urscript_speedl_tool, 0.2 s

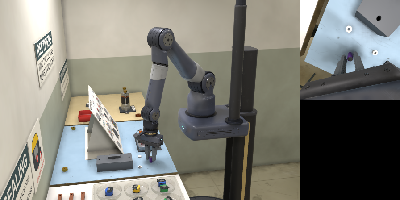R -13 747 1405, -1 100 -1, -86 -1 52, 23. Base. Camera 771, -1 31 95, 100 2 0

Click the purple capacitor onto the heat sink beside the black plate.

speedl(in_tool([0.000, 0.000, 0.000, 0.00, 0.00, 0.00]), a=5)
rq_move(255)
set_base([0.000, 0.000, 0.00])
